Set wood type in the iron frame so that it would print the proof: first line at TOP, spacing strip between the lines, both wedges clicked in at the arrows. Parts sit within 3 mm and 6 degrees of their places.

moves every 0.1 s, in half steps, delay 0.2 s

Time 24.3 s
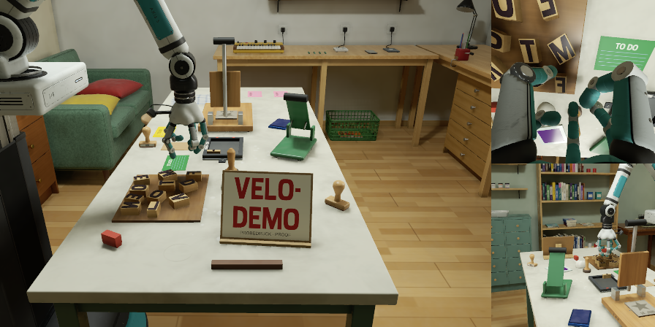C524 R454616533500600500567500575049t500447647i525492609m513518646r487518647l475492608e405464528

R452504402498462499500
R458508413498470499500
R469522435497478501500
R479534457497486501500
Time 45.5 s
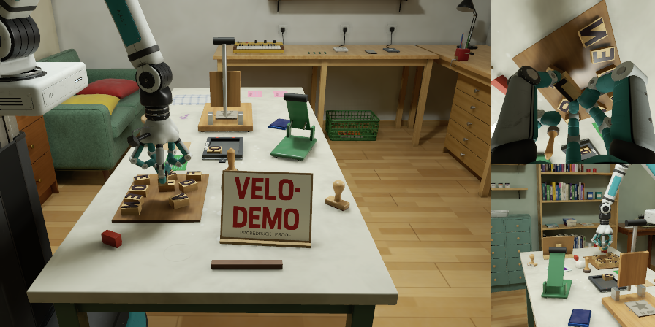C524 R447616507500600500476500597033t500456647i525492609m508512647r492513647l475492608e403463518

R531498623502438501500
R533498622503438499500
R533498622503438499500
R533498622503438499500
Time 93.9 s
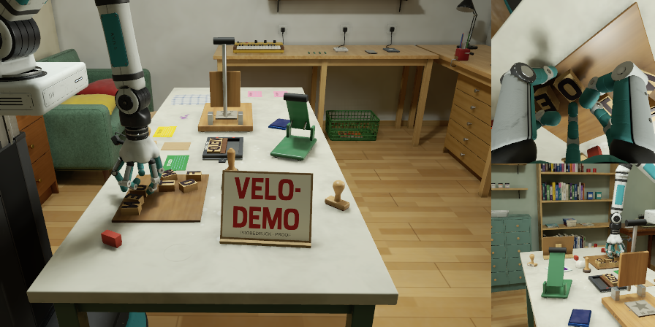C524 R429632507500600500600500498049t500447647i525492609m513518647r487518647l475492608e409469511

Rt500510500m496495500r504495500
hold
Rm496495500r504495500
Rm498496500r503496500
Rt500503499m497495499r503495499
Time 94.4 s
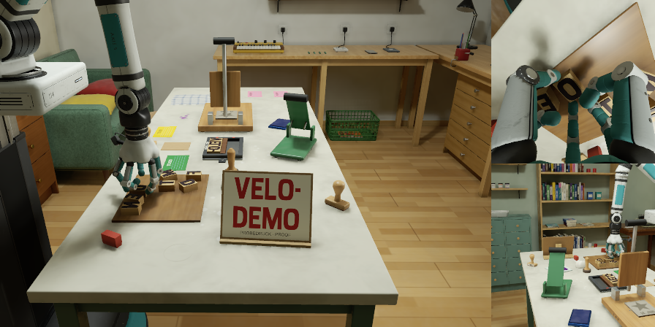C524 R429632507500600500600500498037t500455647i525492609m510514647r490514647l475492608e409469511

Rt500505499m497493498r504493498
Rt500507498m496492497r505492496
Rt500509498m496491496r504491495
Rt500511497r503492495
Rt500514497m497492495r502494496
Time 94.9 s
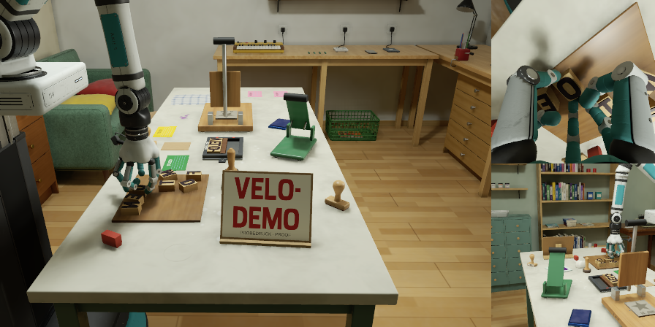C524 R429632507500600500600500498033t500455647i525492609m508512647r492512647l475492608e409469511

hold
hold
R498488499
R498474499
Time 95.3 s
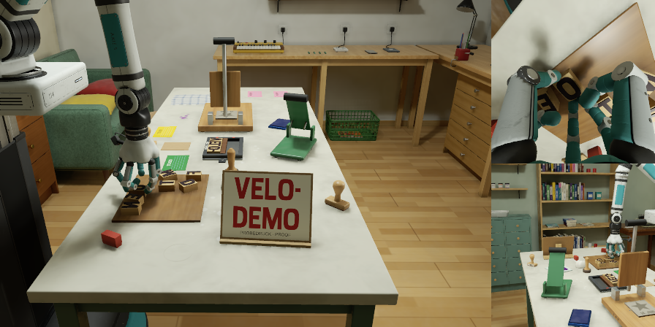C524 R429632507500600500600500498032t500456647i525492609m508512647r492512647l475492608e409469511

R499452502
R502438505500494500500
R513442516500474500500
R524456532500454500500
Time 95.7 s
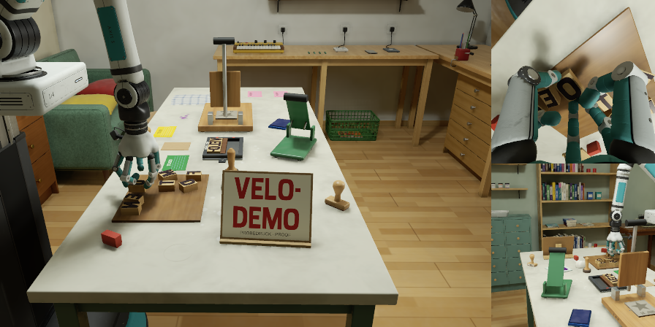C524 R430624507501600500600499499032t500456647i525492609m508512647r492512647l475492608e401462514

R539476553500430500500
R551490569499410502500
R559498581500400500500
R563500587502396501500
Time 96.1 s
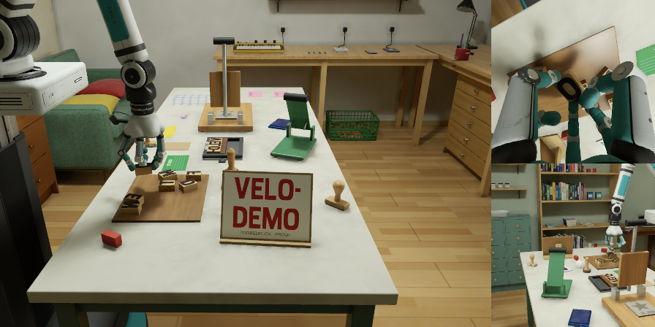C524 R436616516500600500591500541032t500456647i525492609m508512647r492512647l475492608e399459522

R564498590502396501500
R566498591503396499500
R566498591503396499500
R566498591501396498500
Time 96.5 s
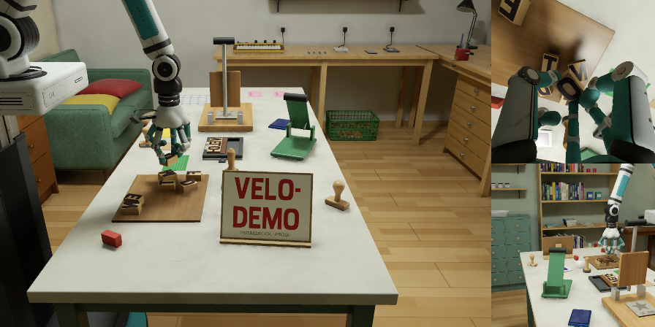C524 R451616536500600500534501594032t500456647i525492609m508512647r492512647l475492608e405464533

R566498591501398498500
R564498590502398501500
R565498588502396501500
R565498588503396499500
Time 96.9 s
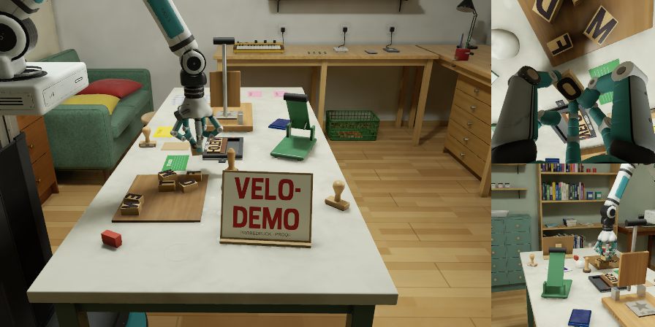C524 R466616557500600499456500590032t500456647i525492609m508512647r492512647l475492608e410471544

R559502581503400499500
R549508568501408498500
R536522550501426498500
R524534532503450499500
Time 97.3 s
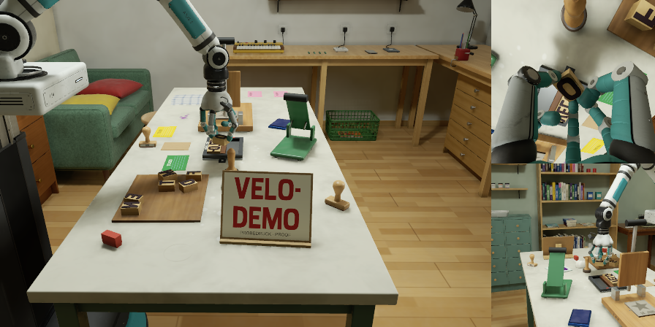C524 R480617576499600500406499533032t500456647i525492609m508512647r492512647l475492608e416481553

R512532514503474499500
R503522503
R498510499501498498500
hold
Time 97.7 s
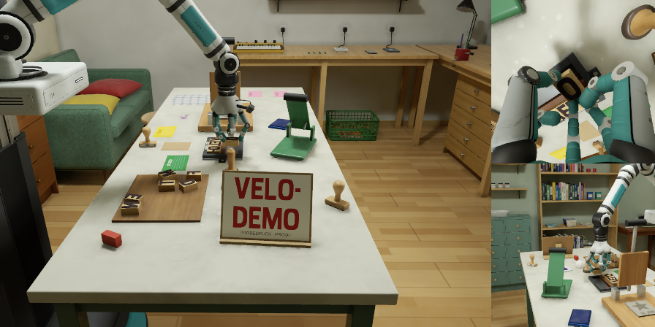C524 R485624583499600500400499501032t500456647i525492609m508512647r492512647l475492608e419488556

hold
hold
hold
R499496497
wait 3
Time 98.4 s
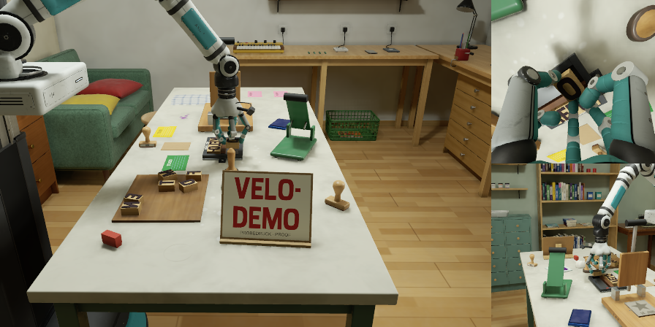C524 R485625583500600500400500501032t500456647i525492609m508512647r492512647l475492608e419488556

R495512496500500489500
R493524495499500482500
R493520497499498487500
R496510498
R494504498
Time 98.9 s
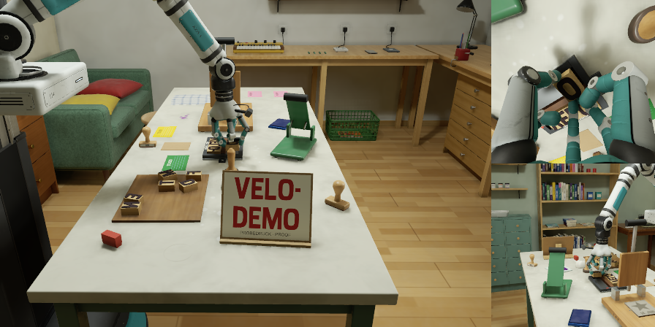C524 R484628582508600500400508500032t500456647i525492609m508512647r492512647l475492608e419488557

R490500498
R493500497501500507500
R502502496500500515500
R503502493499500517500
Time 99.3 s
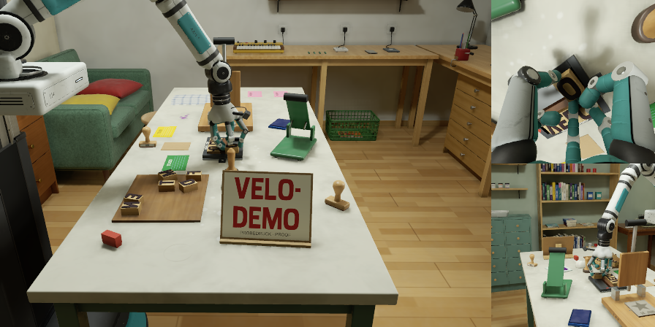C524 R483629582508600500400508500032t500456647i525492609m508512647r492512647l475492608e419488557

R502498494501500513500
R502498496501500509500
R501500498500500506500
hold
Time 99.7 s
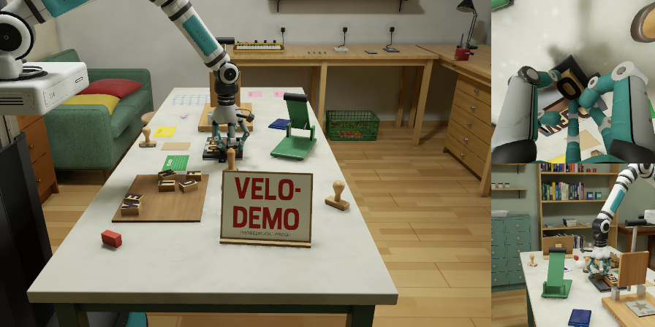C524 R484630581497600500400497500032t500456647i525492609m508512647r492512647l475492608e422492556

R499498497
hold
hold
Rt500488500m502502500r498502500
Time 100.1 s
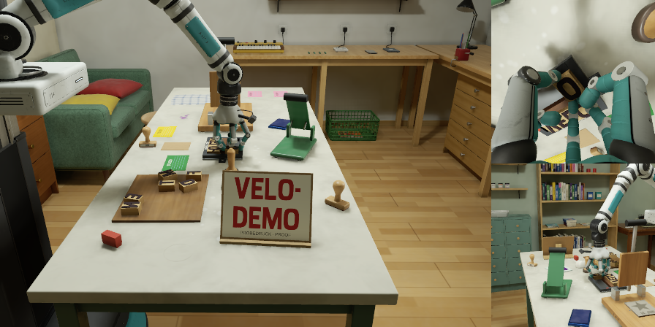C524 R484630581495600500400495500032t500456647i525492609m508512647r492512647l475492608e422493556

Rt500482499m503504500r497504500
Rt500482499m504505500r496505500
Rt500493499m502503500r498502500
Rt500504500m501500500
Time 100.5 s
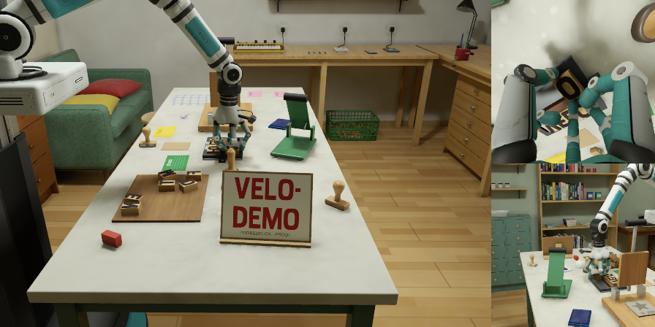C524 R484630581495600500400495500045t500443647i525492609m509514647r490514646l475492608e422493556

Rt500508500m500499500r501499500
hold
Rt500504500
hold
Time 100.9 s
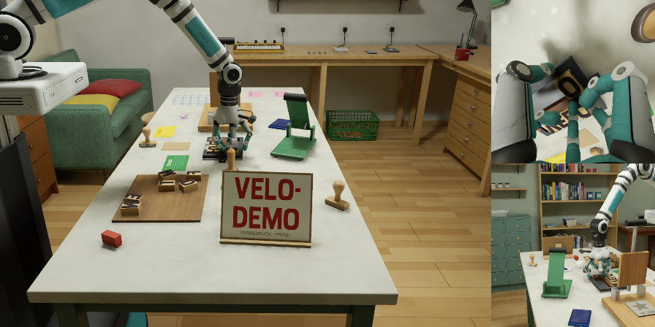C524 R484630581495600500400495500046t500444646i525492609m511515647r489515646l475492608e422493556

hold
R499486497
R499472497
R497454497501502498500
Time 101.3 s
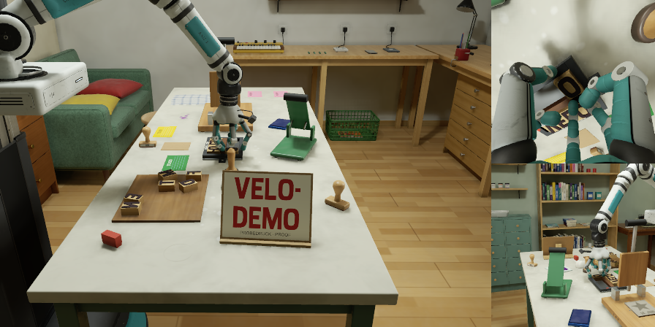C524 R484629581495600500400495500044t500447646i525492609m511515647r490515646l475492608e422492556

R493442495502506496500
R488446488500522496500
R479462478499542497500
R470480463500564496500
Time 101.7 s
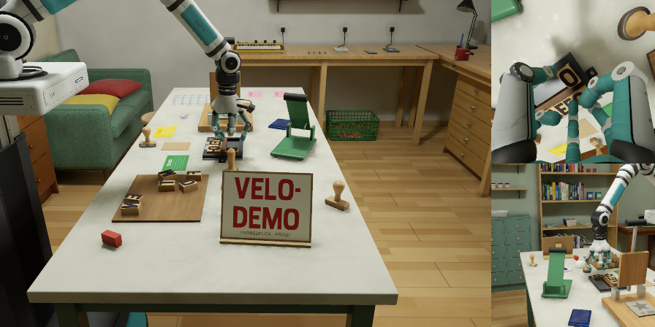C524 R483619580498600500400498508044t500447646i525492609m511515647r490515646l475492608e417484554

R461492453498582495500
R449496442499592497500
R442498432500596500500
R439498429500598500500
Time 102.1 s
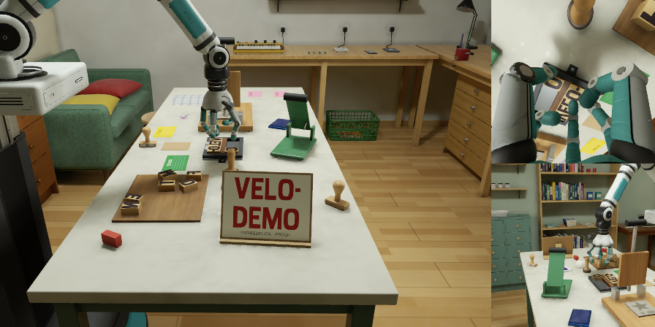C524 R475616570501600500422500562044t500447646i525492609m511515647r490515646l475492608e413475549

R439498429500598500500
R437498428499598502500
R437498428499598502500
R441498430500596500500
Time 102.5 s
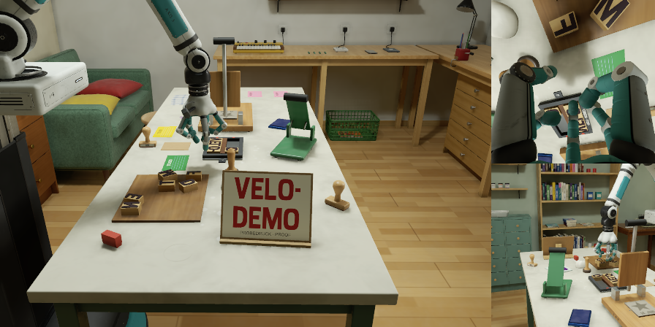C524 R462616555500600500486500599044t500447646i525492609m511515647r490515646l475492608e408468541

R442500432500596500500
R449502442500592500500
R459508453500584500500
R469522465499566502500
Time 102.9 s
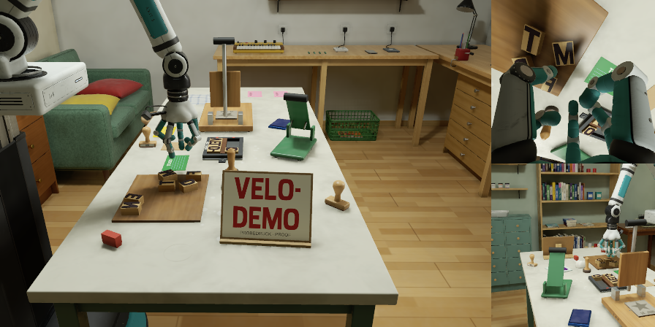C524 R449617540501600500556499583044t500447646i525492609m511515647r490515646l475492608e403463534

R480534476499544502500
R488532486500524500500
R493520495
R496508498
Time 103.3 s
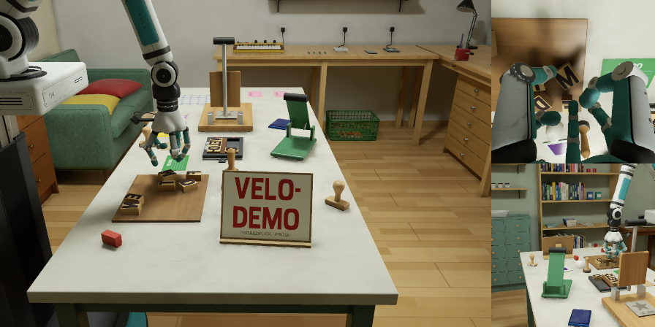C524 R445623535500600500582500557044t500447646i525492609m511515647r490515646l475492608e407466531

hold
hold
hold
R500512500
R500524500
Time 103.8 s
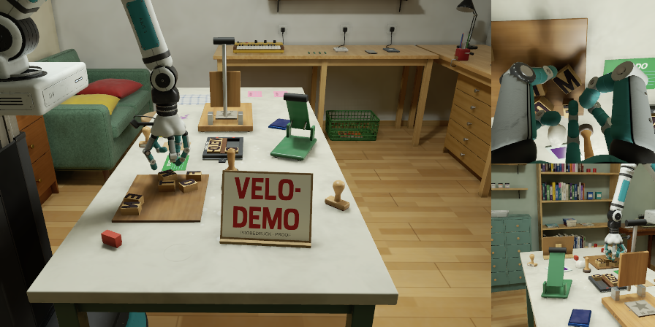C524 R445624535500600500582500557044t500447646i525492609m511515647r490515646l475492608e408466531

R500528500
R501526498
R499520497
R496510498
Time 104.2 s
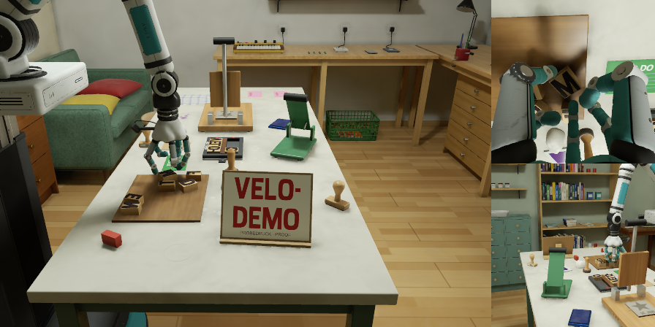C524 R445630535500600500582500557044t500447646i525492609m511515647r490515646l475492608e412471532

R496502498
hold
hold
Rt500510500m498496500r502497500
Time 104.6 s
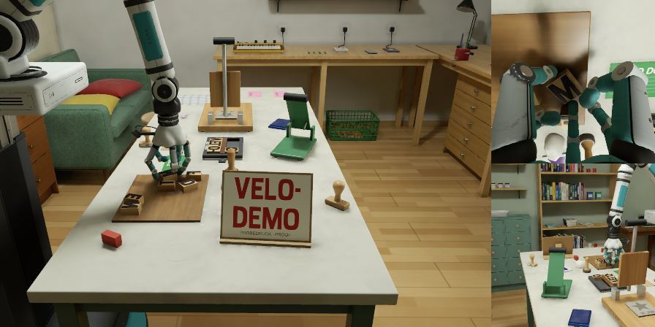C524 R445632535500600500582500557044t500447646i525492609m511515647r490515646l475492608e414472532

hold
Rm498497500
Rt500505500r501498500
Rt500507499m497497499r501497500
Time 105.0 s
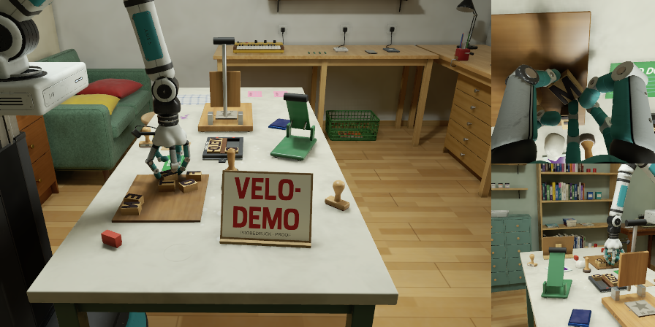C524 R445632535500600500582500557035t500454647i525492609m509513647r491513647l475492608e414472532

Rt500509499m497496498r502495499
Rt500511498m496494497r503494498
Rt500512497m496492496r503493497
Rt500512496m497491495r503492495
Rt500513495m497490494r502493496
hold
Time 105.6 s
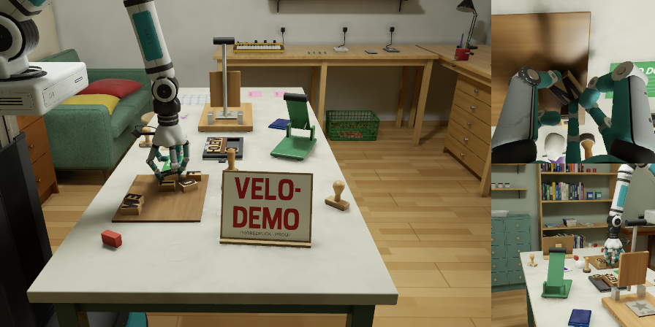C524 R445632535500600500582500557033t500456647i525492609m508513647r491513648l475492608e413472532

hold
R498488499
R498472499
R498452499
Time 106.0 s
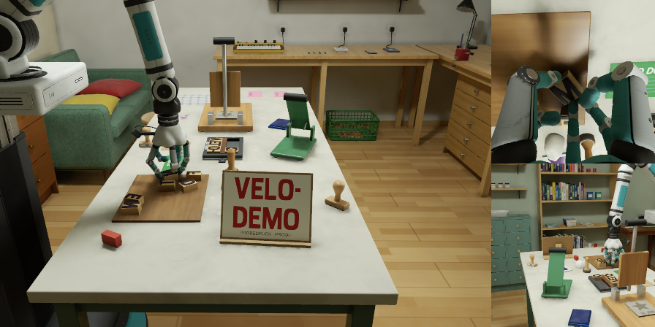C524 R445632535500600500582500557033t500457646i525492609m508513647r491513647l475492608e413471532

R503438503
R515442517500504500500
R527456533500510500500
R547476554502514501500
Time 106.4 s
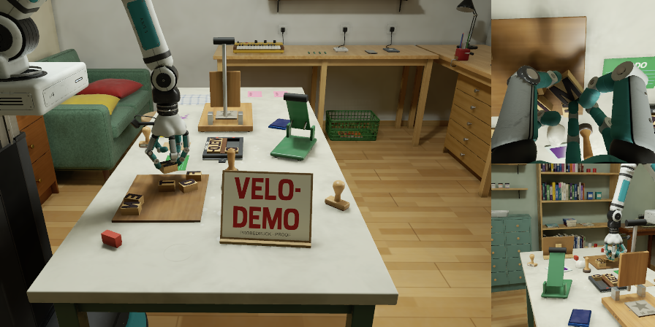C524 R446621536501600500582500557033t500457646i525492609m508513647r491513647l475492608e405464532

R563490572502518501500
R572498582500526500500
R576498588500530500500
R576498588500534500500
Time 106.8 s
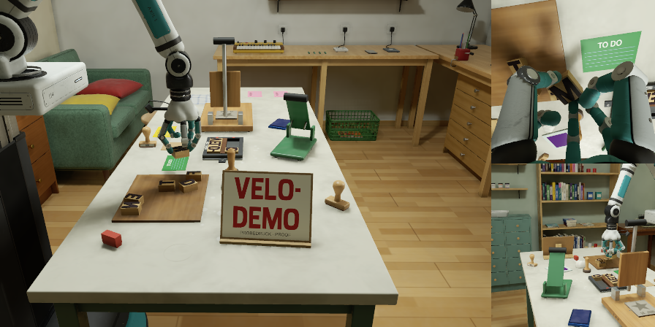C524 R458616550500600500589500546033t500457646i525492609m508513647r491513647l475492608e407467540

R576498588503536499500
R578498589503534499500
R576498588501530498500
R570502581501526498500
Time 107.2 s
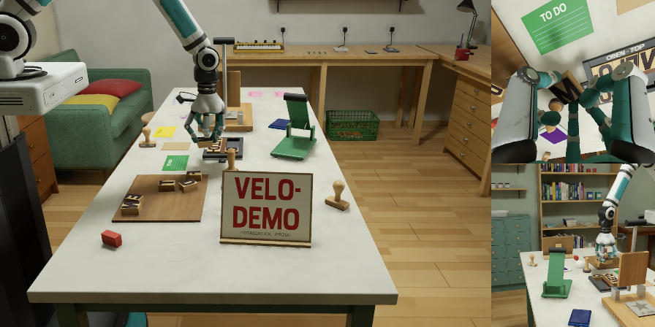C524 R475616570500600500598500521033t500457646i525492609m508513647r491513647l475492608e414477550

R561508571503520499500
R547522552503514499500
R531534535501510498500
R513532516
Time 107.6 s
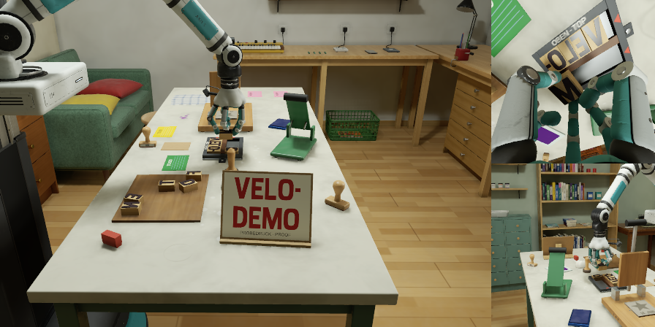C524 R490618588500600500600500503033t500457646i525492609m508513647r491513647l475492608e420490558

R502522505
hold
R499500497
hold
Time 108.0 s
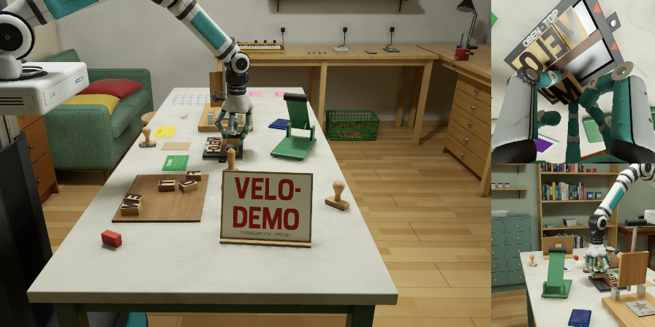C524 R493625591500600500600500499033t500457646i525492609m508513647r491513647l475492608e422496559

hold
R495498502500500489500
R491500507501498483500
R491506505501498487500
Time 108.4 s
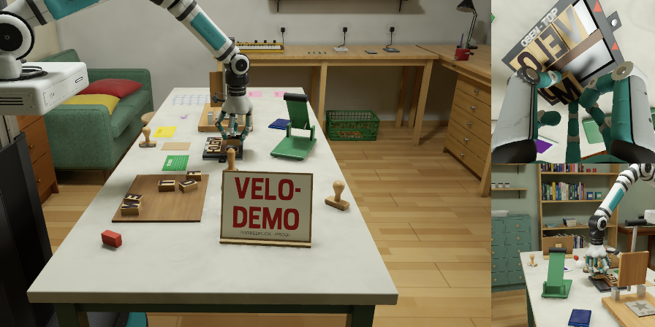C524 R493625591501600500600499499033t500457646i525492609m508513647r491513647l475492608e421494560

R498516499
R499516497
R497510497
R492504499
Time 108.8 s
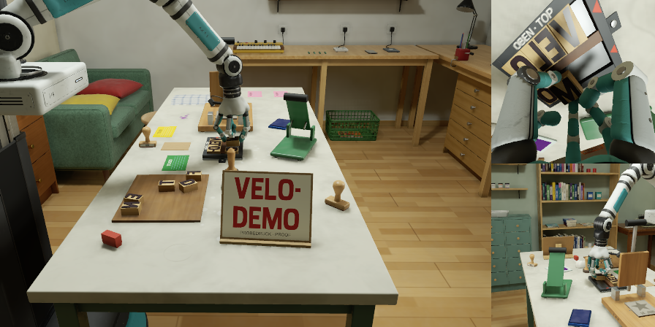C524 R492628592509600500600491500033t500457646i525492609m508513647r491513647l475492608e421494561

R488500497499500502500
R495502491499500508500
R501506487501500513500
R503506488500500515500t500500501m500497500r500497498
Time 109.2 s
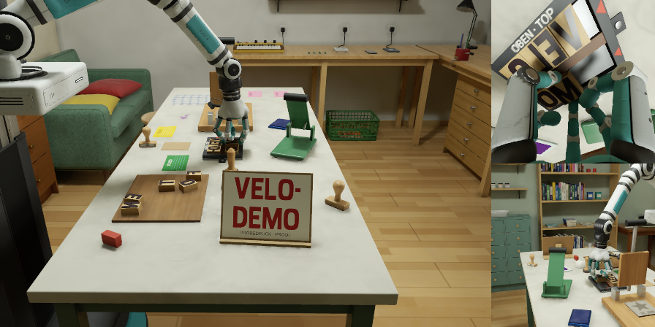C524 R491629592508600500600492500033t500457646i525492609m508513647r491513648l475492608e421495561

R503502493500500515500m501496500r501496498
R503500497501500513500t500501501m501494499r501494497
R502502496502500512500t500505500m500493498r501493497
Rt500508499m499493497r501493497
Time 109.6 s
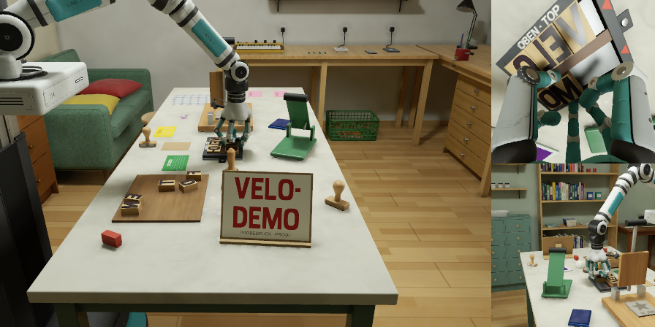C524 R492630590496600500600504500034t500454648i525492609m509512648r491512647l475492608e424501559

Rt500511497m499494496
hold
hold
Rt500495500m504505500r496505500
